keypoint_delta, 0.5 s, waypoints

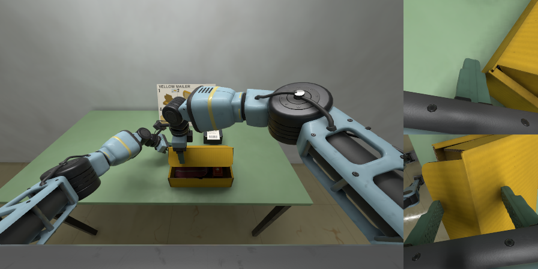R -79 437 373, 0 100 4, -2 -4 100, 80. L -155 584 540, 65 69 32, 44 0 -90, 0. Base. Head 0 42. Camera 1439, 0 67 74, 100 0 0

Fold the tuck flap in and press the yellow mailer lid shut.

R499537461501514589500459558 L500500500 B500500500
